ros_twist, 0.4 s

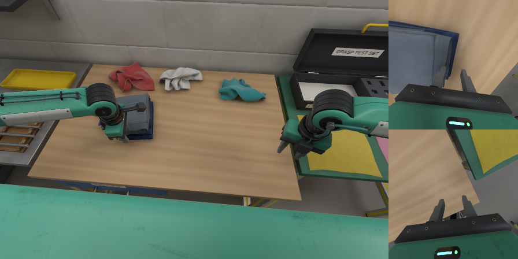R 402 -271 913, -1 1 -100, -34 -94 -1, 44. L 453 288 856, 8 1 -100, -98 -18 -8, 38. Base. Head 5 57. Camera 124 6 1438, 54 5 -84, 9 -100 0

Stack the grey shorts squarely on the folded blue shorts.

right_twist: {linear: {x: 0.000, y: 0.000, z: 0.000}, angular: {x: 0.00, y: 0.00, z: 0.00}}
right_gripper: {position: 0.044}
left_twist: {linear: {x: 0.005, y: 0.003, z: 0.001}, angular: {x: 0.00, y: 0.05, z: 0.02}}
left_gripper: {position: 0.038}
cmd_vel: {linear: {x: 0.000, y: 0.000}, angular: {z: 0.000}}
head: {pan: 0.00, tilt: 0.00}
